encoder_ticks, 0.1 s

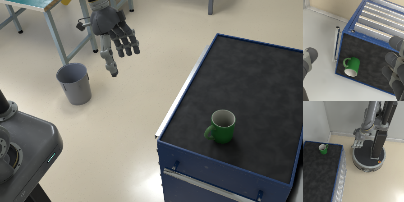R joints -84 15 -2 103 -46 84 -37, 221 453 381, 34 -16 -93, -19 95 -24, 120, tips 0 -75 176, 30 68 178, 0 68 178, -30 68 178. Torso joints 885. Camera 726 -226 1062, -35 58 -73, 90 43 -9
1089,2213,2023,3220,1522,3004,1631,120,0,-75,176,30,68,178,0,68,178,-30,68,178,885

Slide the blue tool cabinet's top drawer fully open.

1036,2304,2027,3245,1382,2989,1678,103,0,-68,175,30,56,178,0,56,178,-30,56,178,885
